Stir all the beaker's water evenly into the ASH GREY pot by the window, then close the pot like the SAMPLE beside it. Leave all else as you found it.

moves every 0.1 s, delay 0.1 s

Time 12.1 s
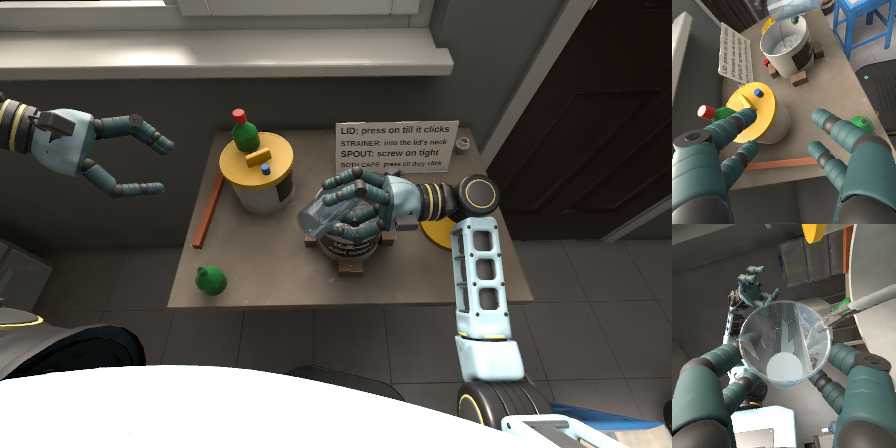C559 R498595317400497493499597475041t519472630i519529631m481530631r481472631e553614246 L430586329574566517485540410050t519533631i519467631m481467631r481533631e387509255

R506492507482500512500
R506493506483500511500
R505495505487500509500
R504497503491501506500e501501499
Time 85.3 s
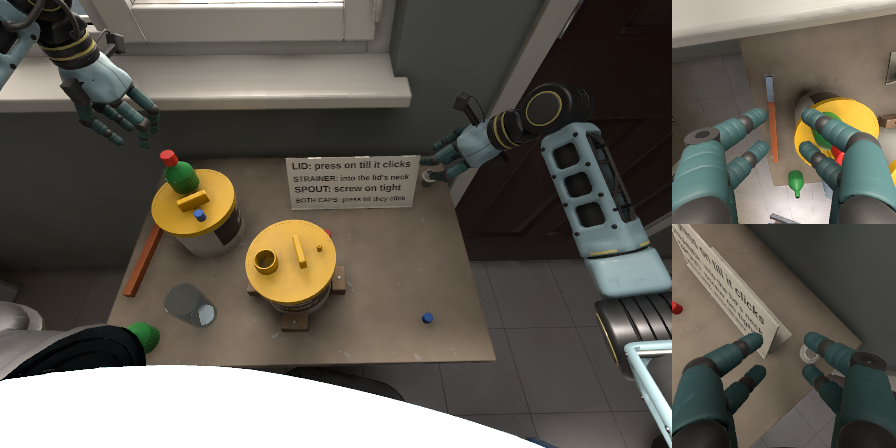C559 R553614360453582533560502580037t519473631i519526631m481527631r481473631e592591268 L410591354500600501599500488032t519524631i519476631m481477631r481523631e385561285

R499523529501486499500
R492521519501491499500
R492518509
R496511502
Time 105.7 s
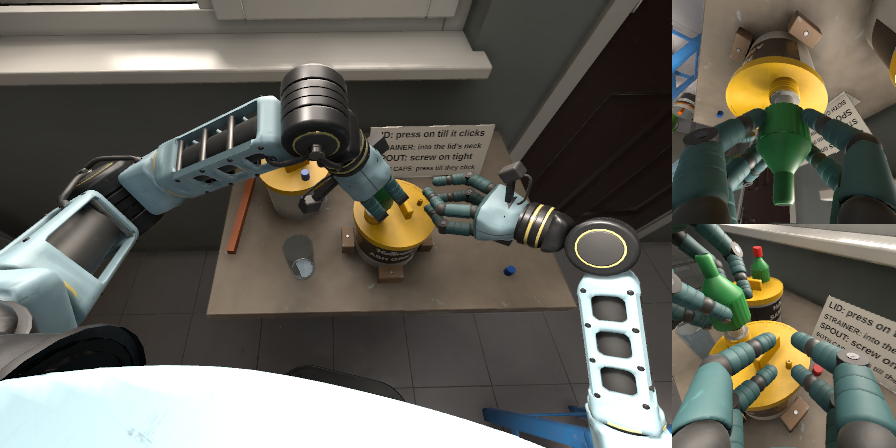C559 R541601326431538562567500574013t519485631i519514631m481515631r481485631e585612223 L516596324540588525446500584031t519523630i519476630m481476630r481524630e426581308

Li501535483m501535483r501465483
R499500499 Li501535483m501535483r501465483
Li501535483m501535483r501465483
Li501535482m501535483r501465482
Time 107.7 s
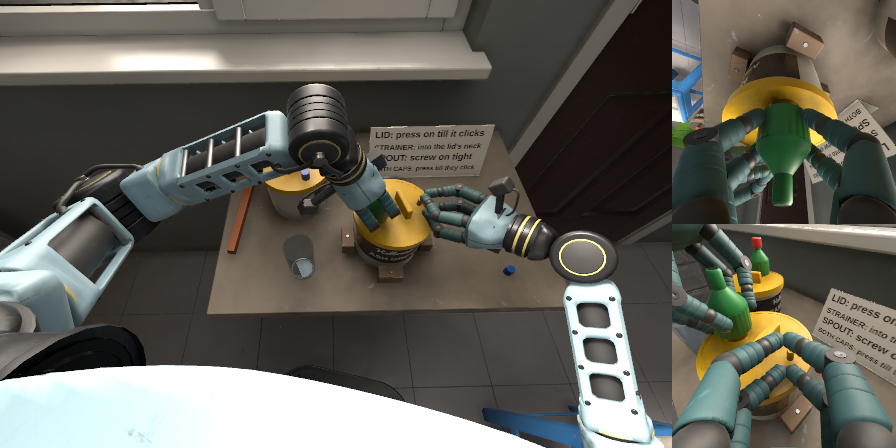C558 R541607327431536563567500574000t519493631i519506632m481509631r481495631e583613221 L516605325540590515463501593030t519522629i519476630m481476630r481524630e423583307

Rt500503498 L499501501500524499500t499471487i501546469m501547469r501454469
L499501501500524499500t499472487i501546470m501547469r501454469
L499501501500524499500i501546469m501547469r501454469
Rt500502499 L499501501500524499500i501546469m501547469r501454469
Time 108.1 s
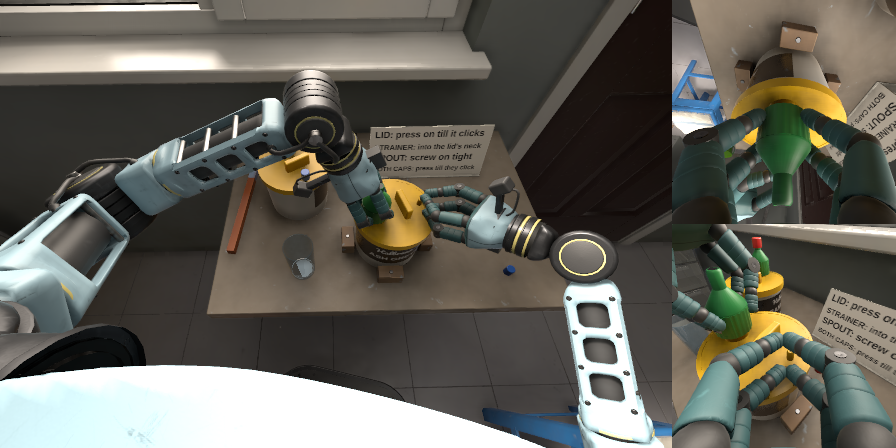C558 R541607327431536563567500574000t519493631i519505631m481509631r481495631e583613221 L516605325543590503490501600030t519522629i519476630m481476630r481524630e422582308

R500503500i500495497 L499501501500524499500i501546469m501547469r501454469
Ri500495498 L499501501500524499500i501546470m501547469r501454469
Ri500496498 L499501501500524499500i501546469m501547468r501454469
R500503500499500499500 L499501501500525499500i501546469m501547468r501454469
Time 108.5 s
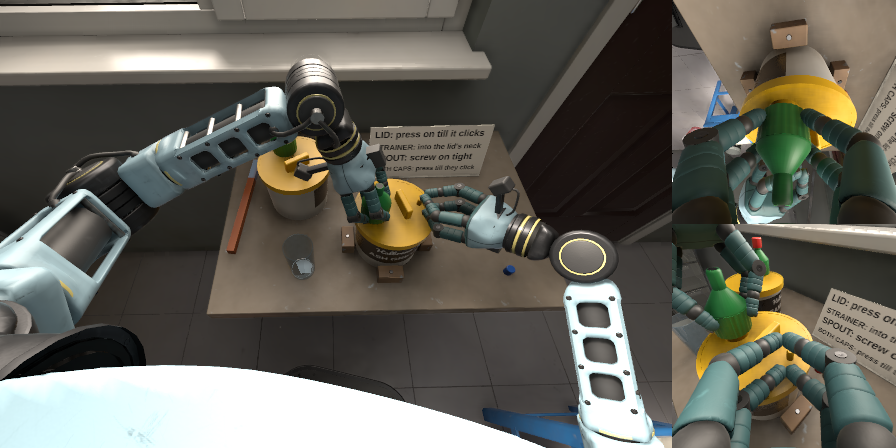C558 R541607327431536563567500574000t519492631i519505631m481508631r481495631e583613221 L516605325542590493515501599030t519522629i519476630m481476630r481524630e423580309

L499501501499525499500i502546470m502547469r502454469
L499501501499524499500i502546469m502547469r502454469
L499501501499524499500i502546469m502547468r502454469
L499501501499524499500i502546469m502547468r502454469
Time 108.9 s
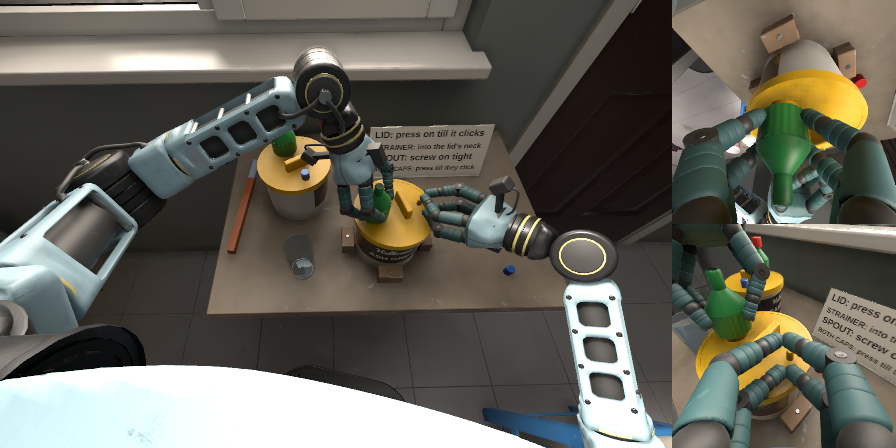C558 R541607327431536563567500574000t519492631i519505631m481508631r481495631e583613221 L516605325538590479545501589030t519522629i519476630m481476630r481524630e427579311

Rt500502499 L499501501499524499500i502546469m502546469r502454469
L499501501500524499500t499472488i502546470m502547469r502454469
L499501501500524499500i502546469m502547469r502454469
Ri500496498 L499501501499525500500i502546470m502547469r502454469
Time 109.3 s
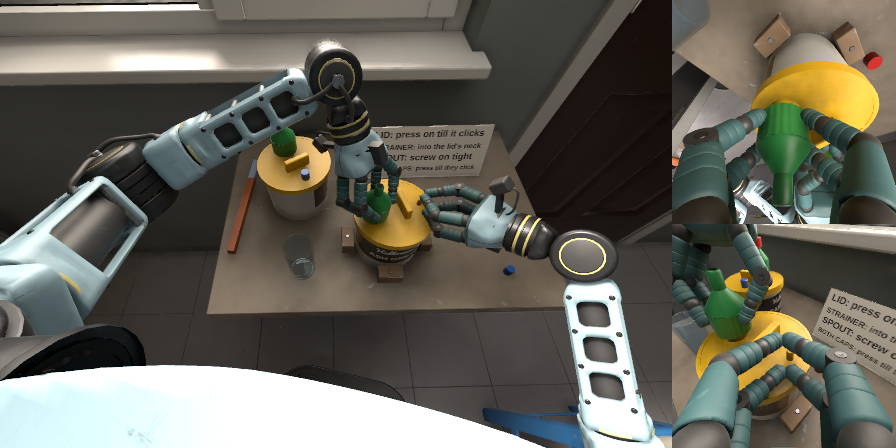C558 R541607327431536563567500574000t519492631i519505631m481508631r481495631e583613221 L516605326532590471566501575030t519522629i519476630m481476630r481524630e431577312

L499501501499525500500i502546470m502547469r502454469
L499501501499524500500i502546470m502547469r502454469
L499501501499522499500i502546470m502547469r502454469
L499501501499519500500i502546470m502546469r502454469e511488505
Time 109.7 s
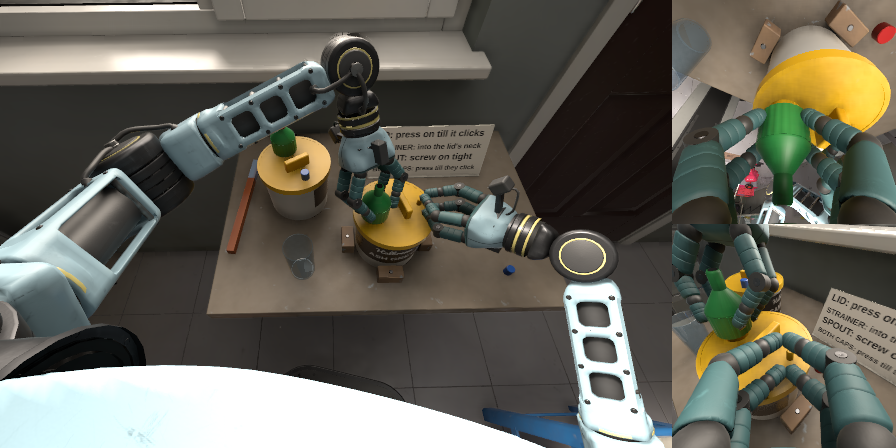C558 R541607327431536563567500574000t519492631i519505631m481508631r481495631e583613221 L516605326522590463584501554030t519522629i519476630m481476630r481524630e436575314

Rt500502499 L499501500499514500500i502546470m502546469r502454469
L499501500499509500500i502546470m502546469r502454469
Li502546470m502547469r502454469
Ri500497498 L498501500i502546470m502546469r502454469
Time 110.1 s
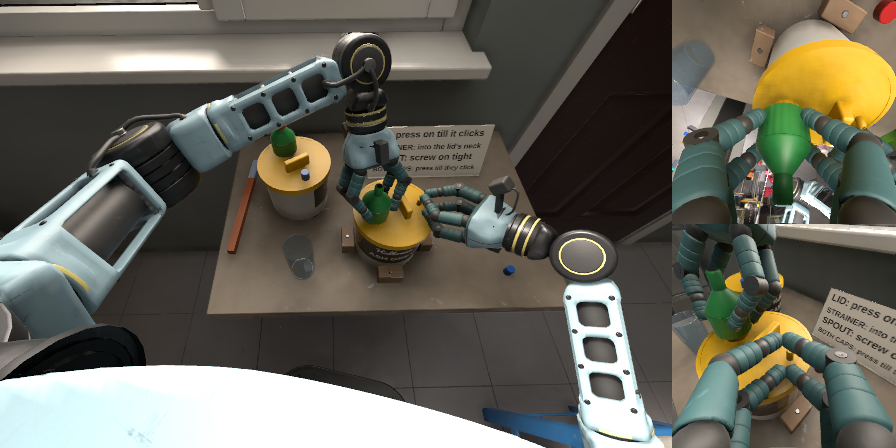C558 R541607327431536563567500574000t519492630i519505631m481508631r481495631e583613221 L516606326516590460592501539030t519522629i519476630m481476630r481524630e440572315

Li502546469m502546468r502454469
Li502546469m502546468r502454469
Li502546470m502546469r502454469
Lt499478492i502538480m502538479r502462479
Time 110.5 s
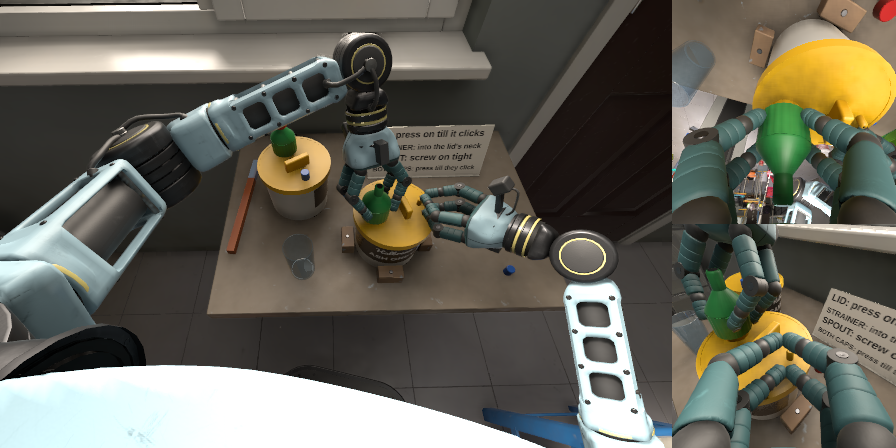C558 R541607327431536563567500574000t519492630i519505630m481508631r481495631e583613221 L516606326516590460592501539030t519522629i519476630m481476630r481524630e440572315

Lt500492498i501514496m501514496r501486496
Lt500501500i500499500m500499500r500501500
Lt500503500i500497500m500497500r500503500
Lt500504500i500495500m500495500r500504500
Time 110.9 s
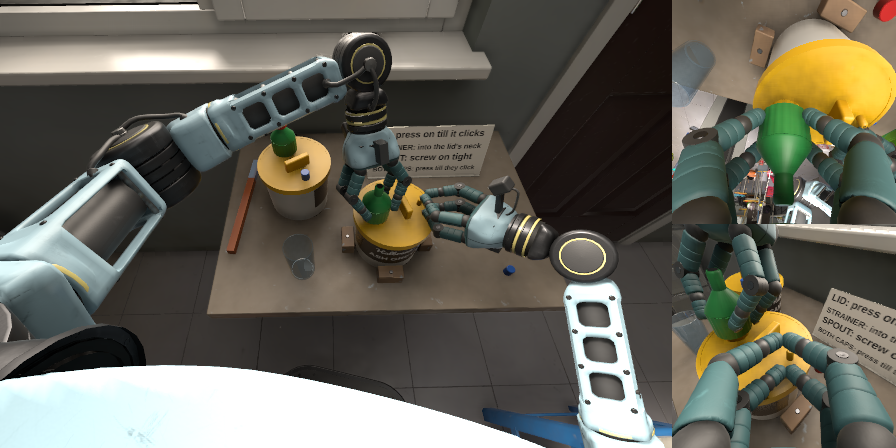C558 R541607327431536563567500574000t519492630i519505630m481508631r481495631e583613221 L516606326516590460592501539035t520525630i519474630m481474631r481527631e440572315

Lt499508501i500491500m500492500r500508500
Lt499510501m500492500r500508500
Lt499506501i500495501m500495500r500506500
Lm500498500r500502500
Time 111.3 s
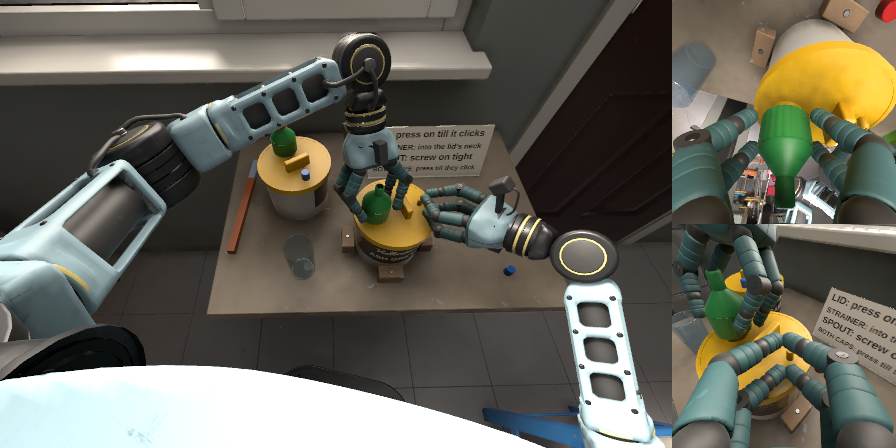C558 R541607327431536563567500574000t519492630i519505630m481508631r481495631e583613221 L516606326516590459592501539052t519534631i519467630m481466631r481534631e440572315

hold
Lr500499500
L500499500502500501500
L500499499505500502500
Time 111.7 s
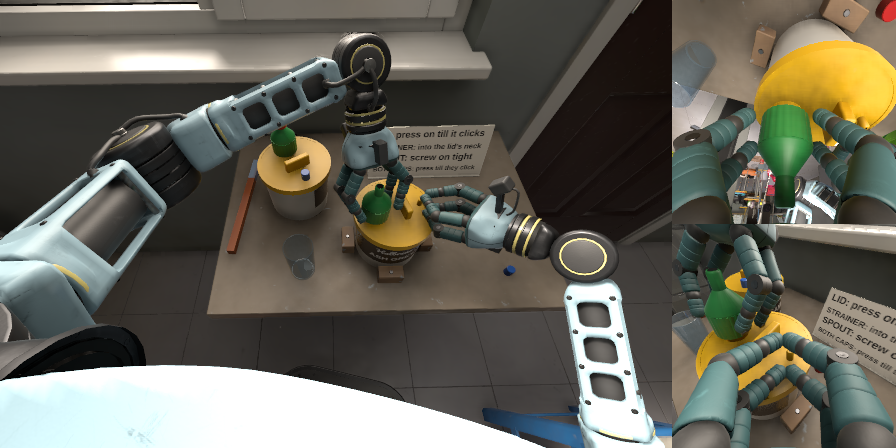C558 R541607327431536563567500574000t519492630i519505630m481508631r481495631e583613220 L516606326516590459592501539052t519534631i519466631m481466631r481535631e440572315

L501498499510500503500
L501498498514500505500
L501497498518500506500
L501497497520500507500
